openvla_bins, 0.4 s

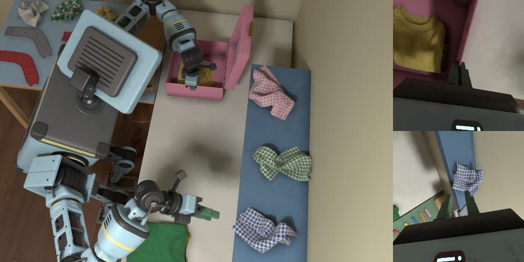R 43 248 1214, 82 35 46, 56 -29 -77, 29. L -14 -192 1788, 2 44 90, -12 89 -44, 4. Base. Camera 2399, -1 -44 -90

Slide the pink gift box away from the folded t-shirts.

128 128 128 128 128 128 68 149 113 135 128 125 123 0 128 128 128
